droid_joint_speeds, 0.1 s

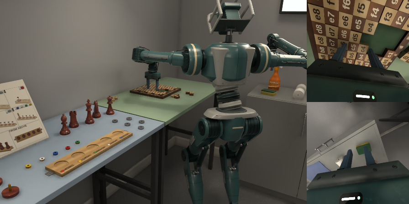R joints 109 103 -84 126 -80 112 -96, 260 -441 1012, 1 -1 -100, 87 50 0, 34. L joints 94 59 -108 92 -88 75 -12, 482 346 839, 0 -1 -100, -69 -72 1, 64. Torso joints 343. Base. Camera -1450 742 1373, 93 -19 -31, -20 -98 2

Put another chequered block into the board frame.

[0.00, 0.00, 0.00, 0.00, 0.00, 0.00, 0.00, 0.69, 0.12, 0.05, 0.06, 0.16, 0.03, 0.17, -0.24, 0.41, 0.000, 0.000, 0.000, 0.00]
